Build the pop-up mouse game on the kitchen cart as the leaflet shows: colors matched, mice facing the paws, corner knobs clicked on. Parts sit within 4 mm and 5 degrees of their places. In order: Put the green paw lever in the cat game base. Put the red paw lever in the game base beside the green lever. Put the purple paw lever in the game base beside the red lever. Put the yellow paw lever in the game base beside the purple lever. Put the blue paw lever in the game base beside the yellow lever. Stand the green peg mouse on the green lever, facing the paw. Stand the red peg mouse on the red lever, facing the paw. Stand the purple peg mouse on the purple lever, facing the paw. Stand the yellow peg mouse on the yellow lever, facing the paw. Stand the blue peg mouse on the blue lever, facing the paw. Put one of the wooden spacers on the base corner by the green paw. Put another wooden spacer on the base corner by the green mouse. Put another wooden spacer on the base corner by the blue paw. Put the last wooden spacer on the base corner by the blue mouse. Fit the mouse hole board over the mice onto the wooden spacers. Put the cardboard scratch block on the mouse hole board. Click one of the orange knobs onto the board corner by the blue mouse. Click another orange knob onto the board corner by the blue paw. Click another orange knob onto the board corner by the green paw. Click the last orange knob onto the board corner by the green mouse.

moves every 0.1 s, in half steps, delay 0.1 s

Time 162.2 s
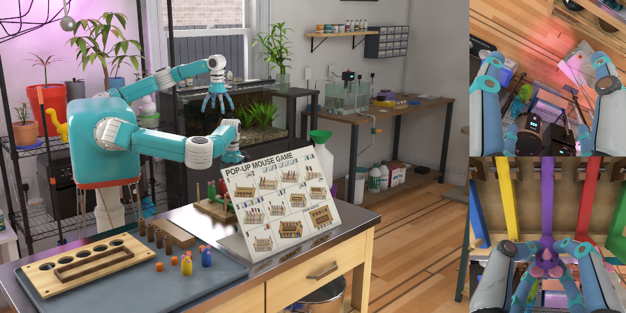C517 R497657676501600500400501505024t500481623i518500623m500518623r480500622e470609609 L479601766500600500536500407126t500573623i573500623m500427623r427500623e414569792

R497502499i486499493m502486494
R497500499m502486494
Rm502486494
Rm502486493
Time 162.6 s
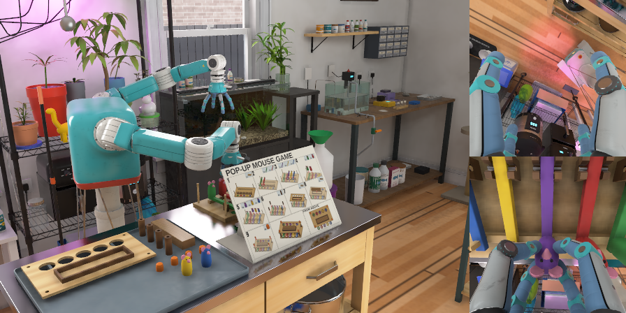C517 R497658676501600500400501505024t500480623i518500623m500518623r480500622e469609609 L479601766500600500536500407126t500573623i573500623m500427623r427500623e414569792

Rm502486493
Rt500506497i491500496m501491496r508500496
Rt500501499i498500499m500498499r502500499
Rt500499500i501500500m500501500r499500500
Rt500498500i502500500m500502500r498500500
R498488496t500497500i503500500m500503500r497500500
R497464495t500495500i507500500m500507500r495500500
R490442485t500487500i515500499m500515499r486500500
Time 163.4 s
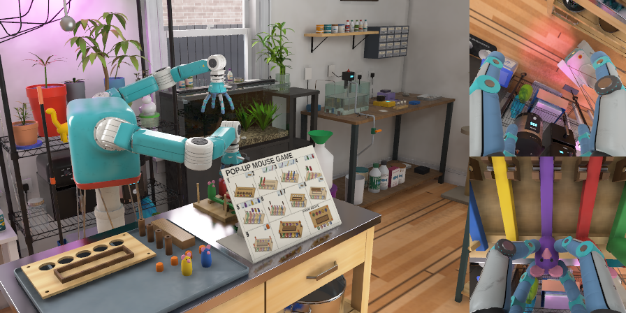C517 R497657675501600500400501505030t500477623i521500623m500521623r477500623e470608608 L479602766500600500536500407126t500573623i573500623m500427623r427500623e414569792

R474440457t500484501i518500500m500518500r484500501
R461452433t500488500
R450470418i508500500
R446484411t500498500
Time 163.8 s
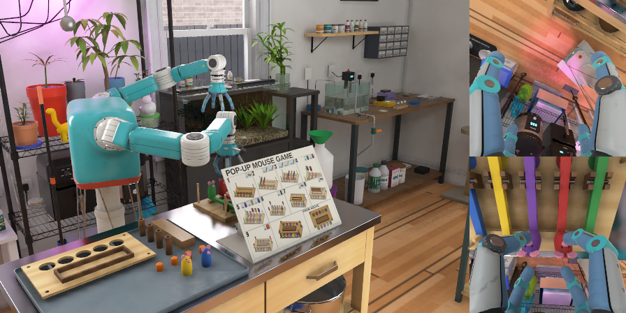C517 R492646667502600500400502505060t500463623i536500623m500536623r464500623e467603600 L479601766500600500536500407126t500573623i573500623m500427623r427500623e414569792

R446494411t500499500
R446496411
R446496411499500503500
R446498411
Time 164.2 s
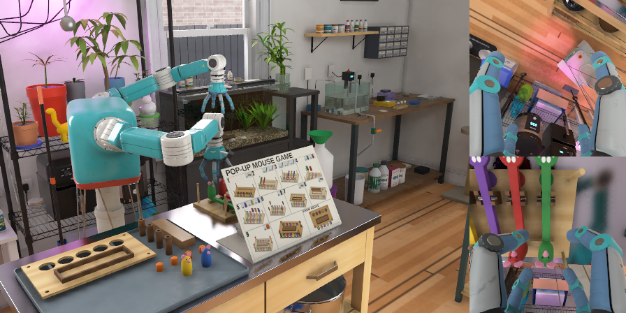C517 R479645645502600500400502505066t500461623i540500623m500540623r461500624e449593576 L479601766500600500536500407126t500573623i573500623m500427623r427500623e414569792

R447498413
R447498413
R446500411501502502500
R446504411e389394493
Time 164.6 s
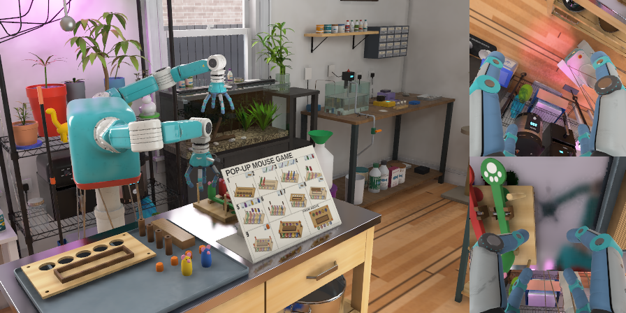C517 R467645626501600500400501505066t500461623i540500623m500540623r461500624e426573565 L479601766500600500536500407126t500573623i573500623m500427623r427500623e414569792

R446508411
R453510410
R464512406
R480510401
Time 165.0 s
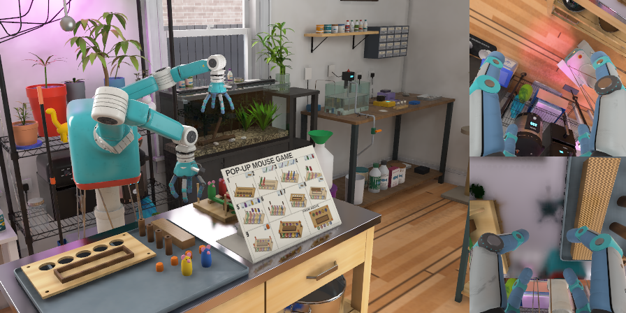C517 R457648606501600500400501506066t500461623i540500623m500540623r461500624e405556569 L479601766500600500536500407126t500573623i573500623m500427623r427500623e414569792

R496508397498500501500
R505506397
R511504396e488508495
R517504397
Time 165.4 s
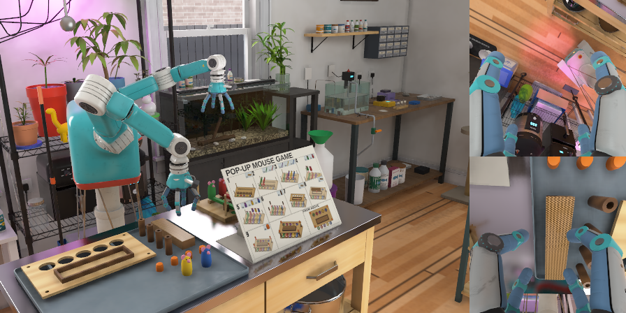C517 R456650586500600500400500506066t500461623i540500623m500540623r461500624e400553570 L479601766500600500536500407126t500573623i573500623m500427623r427500623e414569792

R518504399
R518504399498500501500
R519502398
R518504399
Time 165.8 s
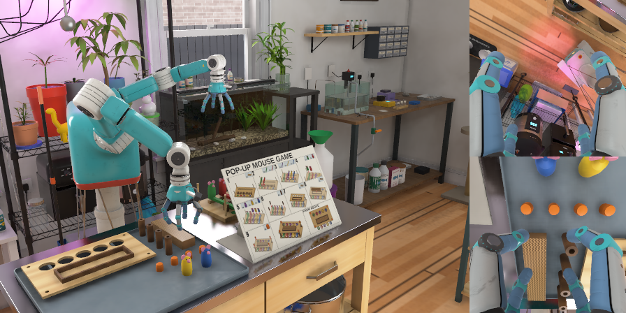C517 R460651561500600500400500506066t500461623i540500623m500540623r461500624e402557567 L479601766500600500536500407126t500573623i573500623m500427623r427500623e414569792

R518506399
R517510406
R512518427
R509522450
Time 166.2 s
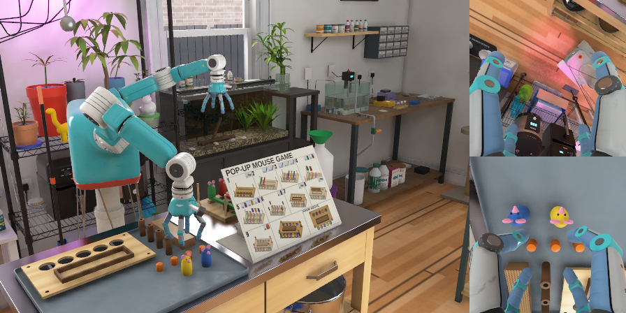C517 R464653540500600500400500506066t500461623i540500623m500540623r461500624e408564564 L479601766500600500536500407126t500573623i573500623m500427623r427500623e414569792

R503512476
hold
R497498499
hold
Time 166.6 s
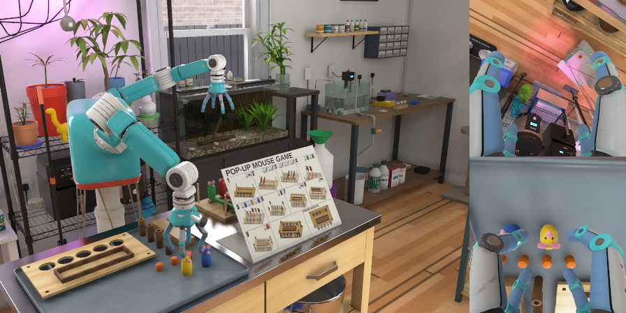C517 R465656535500600500400500506066t500461623i540500623m500540623r461500624e410565564 L479601766500600500536500407126t500573623i573500623m500427623r427500623e414569792

R499500498t500505500i495500500m500495500r506500500
R499508498
R499516498500502500500t500505500i495500500m500495500
R499520498t500505500i495500500m500494500r506500500
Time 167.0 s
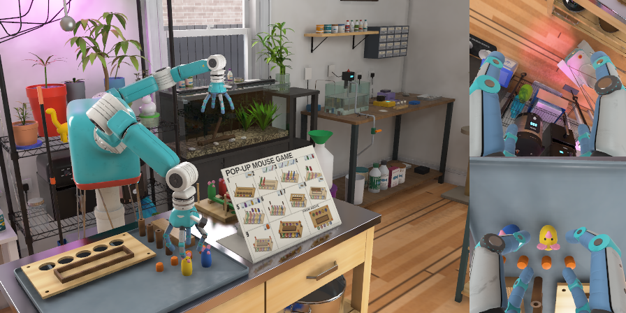C517 R465657535500600500400500506058t500465623i536500623m500536623r465500624e411566564 L479601766500600500536500407126t500573623i573500623m500427623r427500623e414569792

R499520498500502500500t500505500i495500500m500494500r506500500
R499520498500502500500t500505500i495500500m500494500r506500500
R500520500t500505500i495500500m500494500r506500500
R498520501t500505500i495500500m500494500r506500500
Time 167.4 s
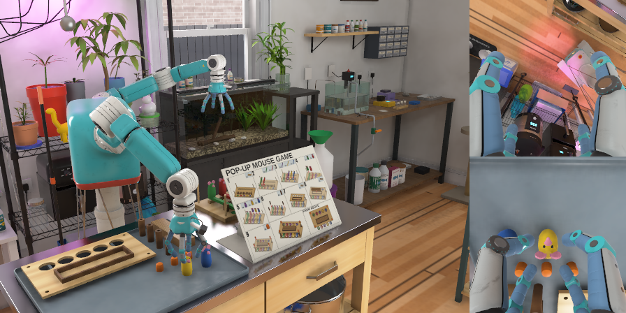C517 R465662535500600500400500508046t500470623i531500623m500530623r471500624e414568563 L479601766500600500536500407126t500573623i573500623m500427623r427500623e414569792

R497518499t500505500i495500500m500494500r506500500
R498520501t500505500i495500500m500494500r506500500
R500518500t500505500i495500500m500494500r506500500
Rt500505500i495500500m500494500r506500500
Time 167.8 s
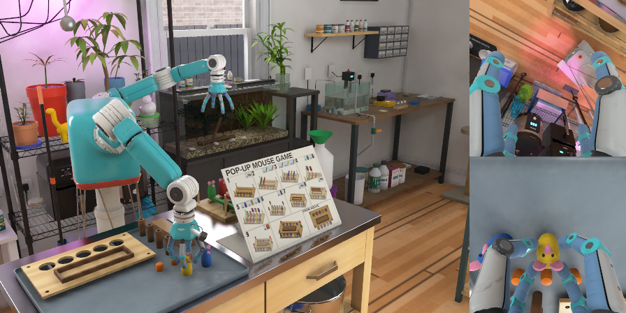C517 R466667535500600500400500508033t500476623i525500623m500523624r478500624e415570563 L479601766500600500536500407126t500573623i573500623m500427623r427500623e414569792

Rt500505500i495500500m500494500r506500500
Rt500505500i495500500m500494499r507500499
Rt500501500i498500500m500497499r503500499
Rt500506497i491500496m500490495r511500495
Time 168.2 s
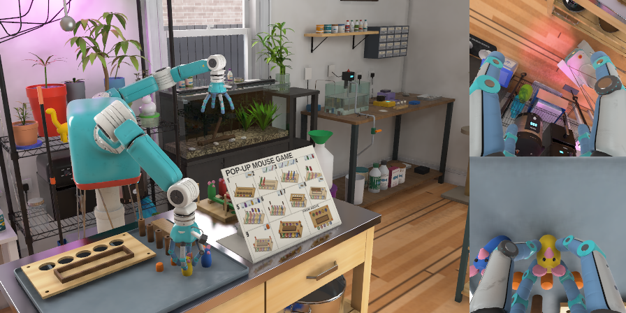C517 R466668535500600500400500508026t500480624i522500624m500520624r482500625e416571563 L479601766500600500536500407126t500573623i573500623m500427623r427500623e414569792

Rt500511494i483500492m500482491r518500491
Rt500515492i479500489m500478488r522500487
Ri480500490m500479489r521500488
hold
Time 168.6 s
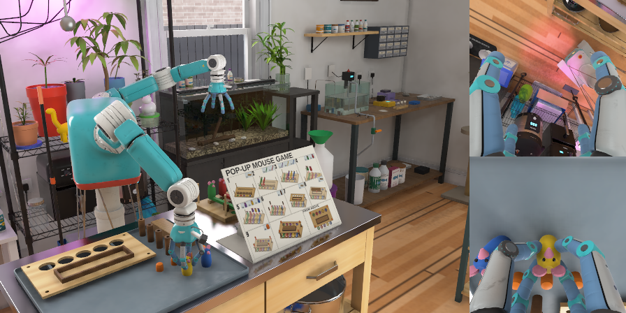C517 R466668535500600500400500508024t500481623i520500623m500518623r483500624e416571563 L479601766500600500536500407126t500573623i573500623m500427623r427500623e414569792

R498496501
R498490501
R499478498
R499454498
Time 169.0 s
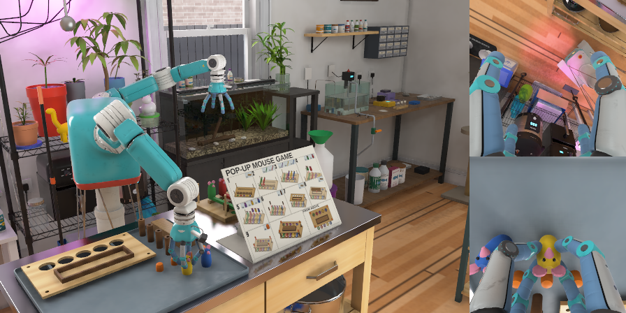C517 R465666535500600500400500508024t500481623i520500623m500518623r483500623e415570563 L479601766500600500536500407126t500573623i573500623m500427623r427500623e414569792

R497432504e468476504
R495416521e457468505
R493416541
R487436567
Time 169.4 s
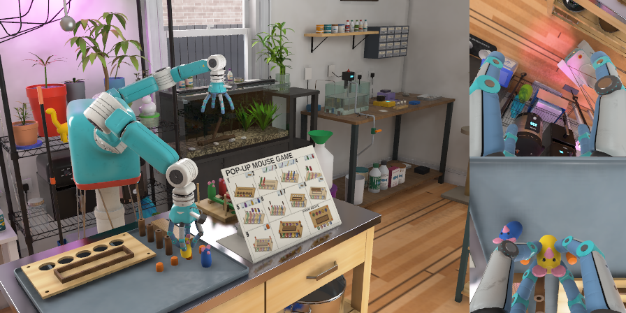C517 R465650539500600500400500508024t500481623i520500623m500518623r483500623e406562565 L479601766500600500536500407126t500573623i573500623m500427623r427500623e414569792

R481462590
R481480602
R478488606
R477492604
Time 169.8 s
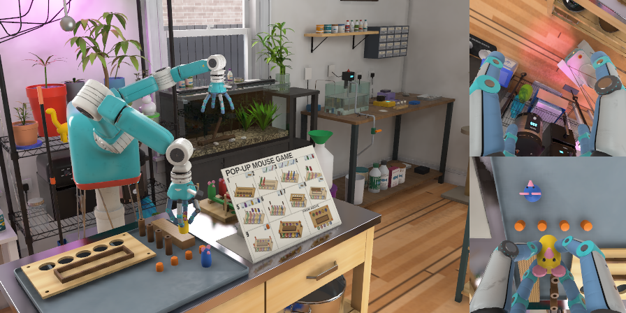C517 R460644561500600499400500508024t500481623i520500623m500518623r483500623e399554569 L479601766500600500536500407126t500573623i573500623m500427623r427500623e414569792

R479492603e483484511
R480492605
R480492605
R482492604502498499500
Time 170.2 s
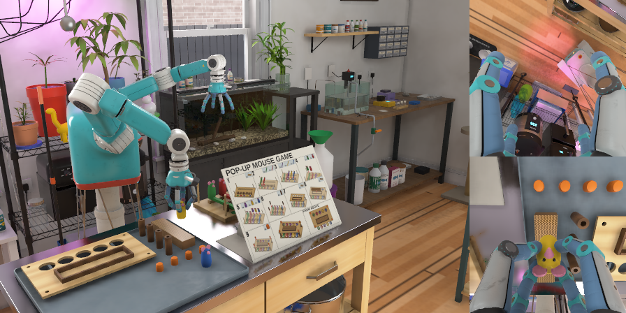C517 R456643584500600499400500507024t500481623i520500623m500518623r483500623e397551571 L479601766500600500536500407126t500573623i573500623m500427623r427500623e414569792

R492490605
R511488603
R529484598
R545482594
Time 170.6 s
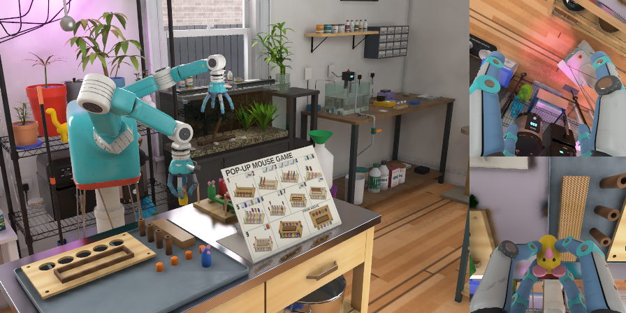C517 R458641607500600499400500506024t500481623i520500623m500518623r483500623e406554570 L479601766500600500536500407126t500573623i573500623m500427623r427500623e414569792

R554484589
R556488590
R556490590e627638499
R556494590502498499500e625630527
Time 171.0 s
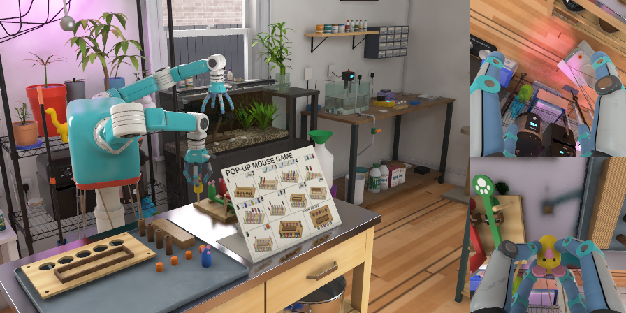C517 R470638627500600500400500507024t500481623i520500623m500518623r483500623e431579566 L479601766500600500536500407126t500573623i573500623m500427623r427500623e414569792

R557496592e617604555
R556498593e607586574
R556498593e593560586
R555498591
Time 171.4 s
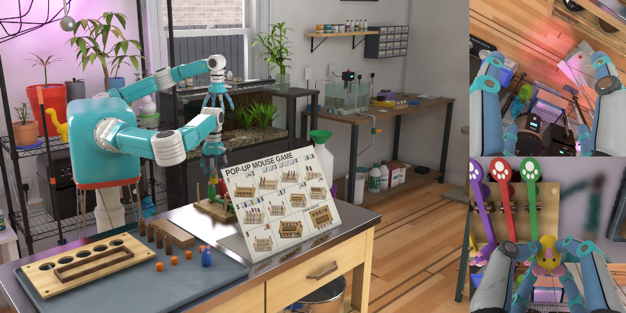C517 R483638647500600500400500506024t500481623i520500623m500518623r483500623e455598582 L479601766500600500536500407126t500573623i573500623m500427623r427500623e414569792

R554498589e566518591
R554500589e556506590
R555498591e549504594
R554502589e542508598
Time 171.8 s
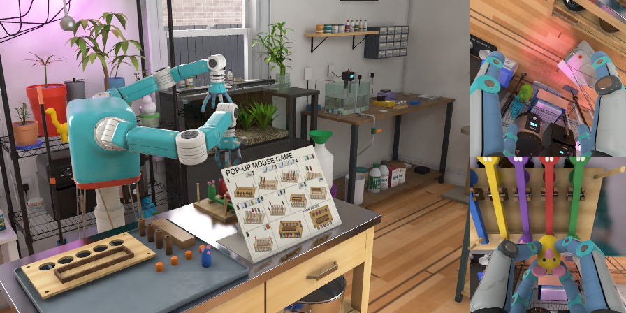C517 R496638667499600500400499506024t500481623i520500623m500518623r483500623e468601602 L479602766500600500536500407126t500573623i573500623m500427623r427500623e414569792

R552510586e532506592
R547530577
R538546561
R521552534
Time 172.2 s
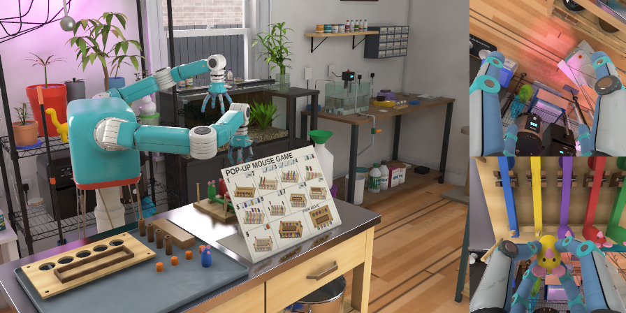C517 R507645684499600500400499505024t500481623i520500623m500518623r483500623e473604621 L479601766500600500536500407126t500573623i573500623m500427623r427500623e414569792

R506542511
R497522499
hold
hold
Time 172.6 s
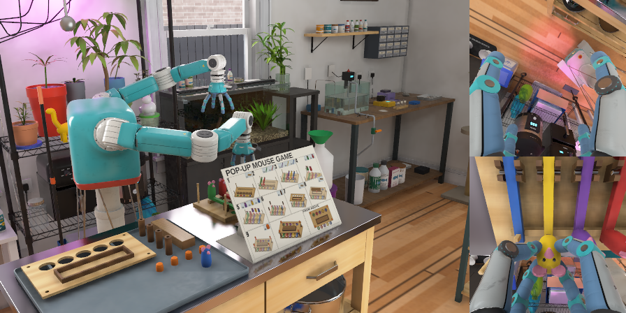C517 R508651685500600500400500505024t500481623i520500623m500518623r483500623e473606622 L479601766500600500536500407126t500573623i573500623m500427623r427500623e414569792

hold
R497502499500498500500
R496506502
R496508502498498501500
R496508500
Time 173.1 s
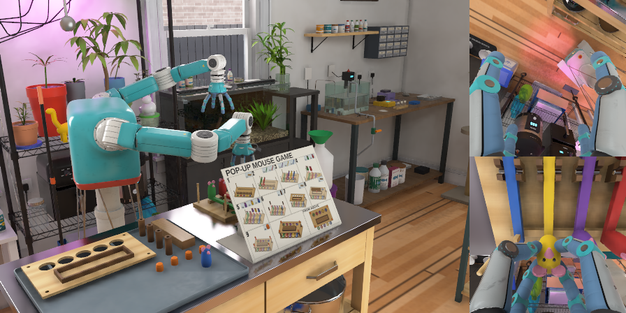C517 R508652686500600500400500504024t500481623i520500623m500518623r483500623e473607623 L479601766500600500536500407126t500573623i573500623m500427623r427500623e414569792

R497508499
R497510499
R497510499
R497510499
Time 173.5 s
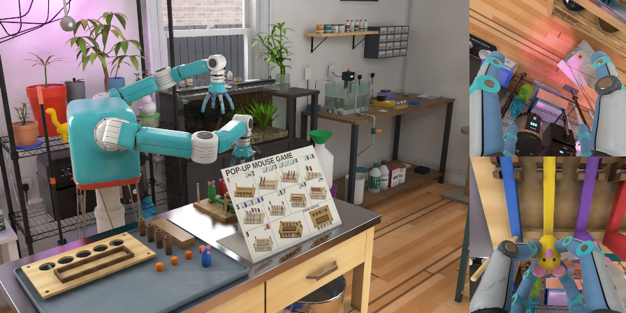C517 R507655686499600499400499504024t500481623i520500623m500518623r483500623e473609623 L479601766500600500536500407126t500573623i573500623m500427623r427500623e414569792

R497508499
R497508499
R498508501
R500506500
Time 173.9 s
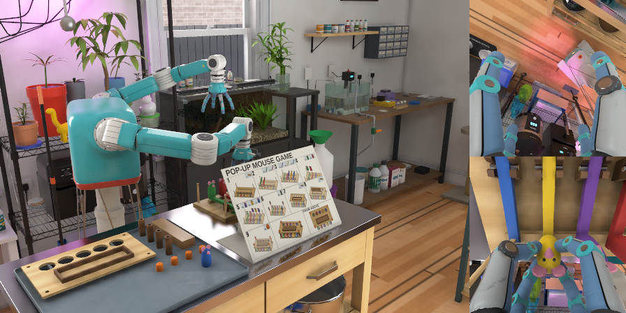C517 R507658686499600499400499504024t500481623i520500623m500518623r483500623e473610623 L479601766500600500536500407126t500573623i573500623m500427623r427500623e414569792

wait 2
Rt500510495i484500492m501484492r516500492
Rt500503499i494500498m500494498r506500498
Rt500499500i501500500m500501500r499500500
R499494498t500498500i502500500m500502500r498500500
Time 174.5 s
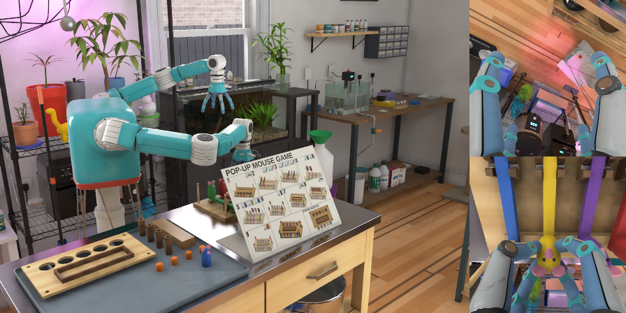C517 R507658686499600499400499504026t500480623i521500623m500519624r482500624e473610623 L479601766500600500536500407126t500573623i573500623m500427623r427500623e414569792

R498470496t500497500i503500500m500503500r497500500
R492446490t500496500i504500500m500504500r496500500
R476440465t500489500i511500500m500512500r486500500
R459446438t500483500i517500500m500518499r480500499
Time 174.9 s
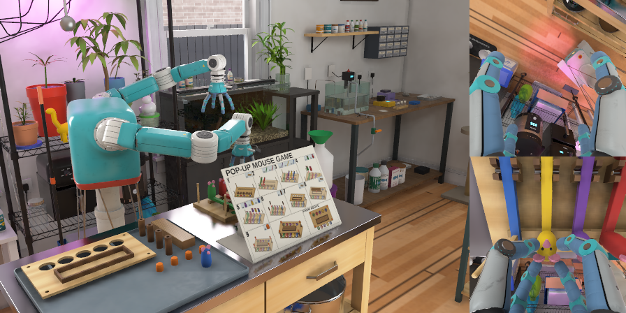C517 R505649682500600499400500504036t500475623i526500623m500524624r477500624e473606619 L479602766500600500536500407126t500573623i573500623m500427623r427500623e414569792

R448464421i513500500
R445482416
R445494416m500504500r496500500
R444496414
